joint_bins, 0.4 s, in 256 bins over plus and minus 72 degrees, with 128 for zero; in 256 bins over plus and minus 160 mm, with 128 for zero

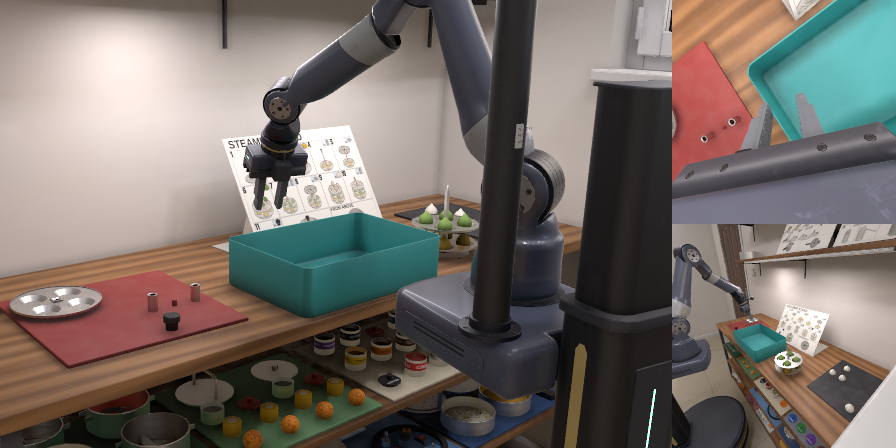R joints -34 34 91 -21 40 53, 508 240 188, 38 -3 -92, -7 -100 0, 31. Torso joints 533. Base. Camera -854 867 543, 84 -48 -26, -49 -87 3

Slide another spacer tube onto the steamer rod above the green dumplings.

128 128 128 128 128 128 72 128 109 198 128
